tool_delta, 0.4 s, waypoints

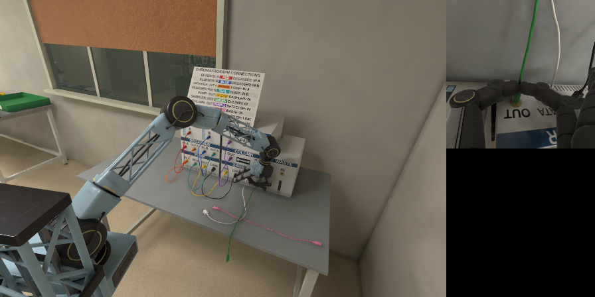R 210 722 1003, -11 96 24, -94 -18 28, 0, tips 0 -14 159, 30 115 165, 0 7 161, -30 115 165. Base. Camera 774, 2 45 89, 100 -4 0

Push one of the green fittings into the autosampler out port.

R498502498500501500501t500505497i500501499m500493496r500501499 B500500500
